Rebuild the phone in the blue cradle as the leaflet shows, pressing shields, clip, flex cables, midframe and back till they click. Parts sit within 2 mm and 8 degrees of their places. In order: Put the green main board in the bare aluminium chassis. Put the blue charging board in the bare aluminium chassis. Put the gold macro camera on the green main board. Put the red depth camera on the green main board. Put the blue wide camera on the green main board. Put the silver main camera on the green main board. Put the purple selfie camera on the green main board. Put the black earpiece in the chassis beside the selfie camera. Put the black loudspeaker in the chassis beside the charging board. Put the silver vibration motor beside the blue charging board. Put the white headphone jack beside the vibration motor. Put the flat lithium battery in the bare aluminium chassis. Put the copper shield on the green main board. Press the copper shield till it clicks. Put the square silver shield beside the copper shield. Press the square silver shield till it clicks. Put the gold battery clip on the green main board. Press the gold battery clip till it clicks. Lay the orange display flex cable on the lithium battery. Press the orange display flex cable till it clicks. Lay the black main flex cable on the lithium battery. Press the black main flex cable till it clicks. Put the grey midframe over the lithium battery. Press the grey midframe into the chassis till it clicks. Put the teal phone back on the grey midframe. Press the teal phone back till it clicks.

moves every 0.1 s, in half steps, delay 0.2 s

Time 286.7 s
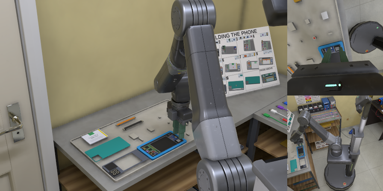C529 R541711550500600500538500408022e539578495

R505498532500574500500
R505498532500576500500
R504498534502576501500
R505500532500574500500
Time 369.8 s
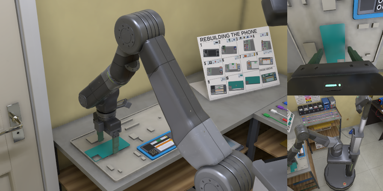C529 R474713532500600500564500423083e504583481

R500510500
R502510501
R503506499
R503502499
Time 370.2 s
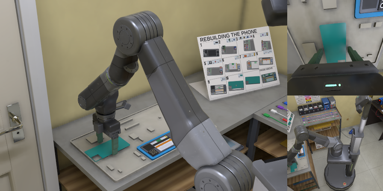C529 R474716533500600500564500423083e502585482

hold
R503498499499500502488
hold
hold
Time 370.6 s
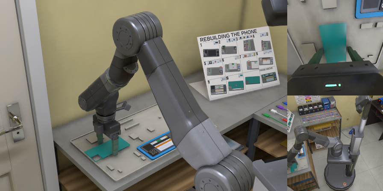C529 R474716532500600500564500423083e502585482

hold
hold
hold
hold
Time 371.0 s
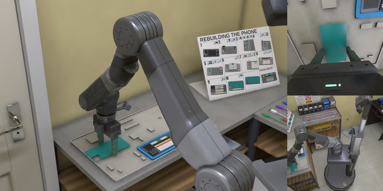C529 R474716532500600500564500423074e502585482

hold
R501492498
R503486499
R515482501
R533480504
R562484507
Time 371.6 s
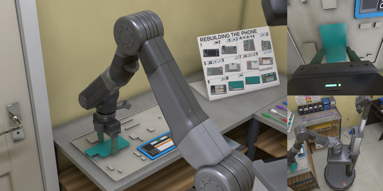C529 R475714533500600500564500423074e504583481

R588488510
R602492514
R606494515501500498500
R606498515
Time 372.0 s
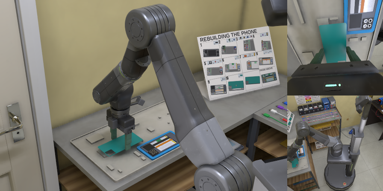C529 R489711535499600500564500423074e510580482

R606500515
R602504514
R594508511
R570512508
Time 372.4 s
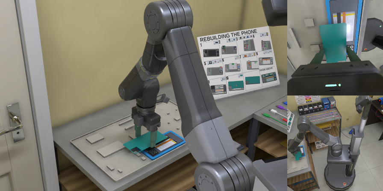C529 R514712539500600500564500423074e525577487

R543516506
R519510501
hold
hold
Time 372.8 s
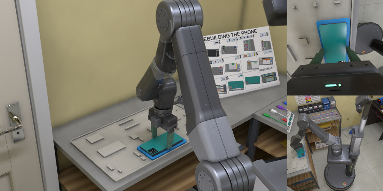C529 R525715540500600500564500423074e529578491

hold
R500500500
hold
hold
hold
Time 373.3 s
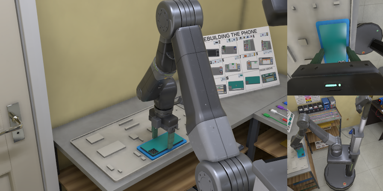C529 R525714540500600500564500423074e529577491

hold
hold
R498498499
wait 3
R501502496
R503504497
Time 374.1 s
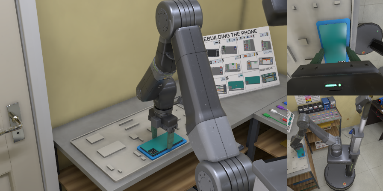C529 R525714541500600500564500423074e529578491

hold
R501502498500500500506
hold
hold
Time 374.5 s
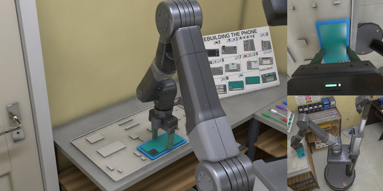C529 R525715540500600500564500423074e529578492

hold
hold
hold
hold
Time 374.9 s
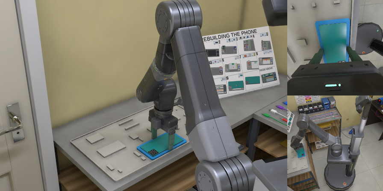C529 R525716540500600500564500423080e529578492

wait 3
R501492498
R501488498
hold
R500496500
R500498500500500500473
hold
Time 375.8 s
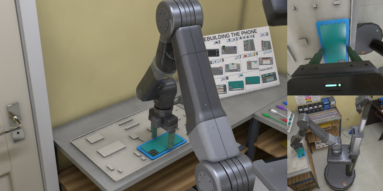C529 R525714540500600500564500423080e529577491

hold
hold
hold
hold
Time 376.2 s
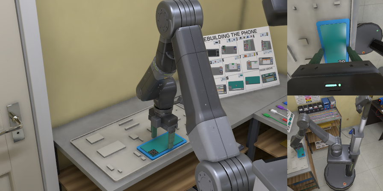C529 R525714541500600500564500423065e529577491

R501500498
R501504498
R501508498
R501510498
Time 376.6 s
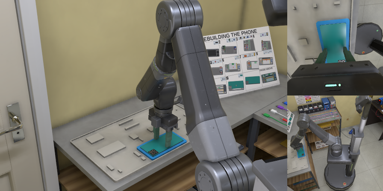C529 R525714540500600500564500423053e529577491

R501510498
R501514498
R501520498
R501524498
